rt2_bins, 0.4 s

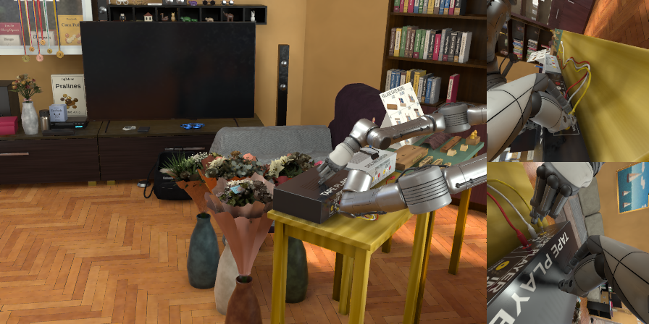R 795 117 106, 59 3 -81, -6 100 0, 6, tips 16 34 135, 17 66 136, 7 47 81, -11 43 71. L 678 188 48, 60 -13 -79, 8 99 -10, 0, tips 17 -39 135, 17 -61 137, 7 -49 67, -11 -47 59. Base. Camera 9 1738 795, 54 -77 -33, -82 -58 1

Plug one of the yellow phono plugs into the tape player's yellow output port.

0 128 128 128 128 128 128 232 128 128 127 128 129 128 128 128 128 128 128 128 132 128 128 128 127 126 255 129 127 127 129 129 127 128 128 129 128 128 129 128 128 128
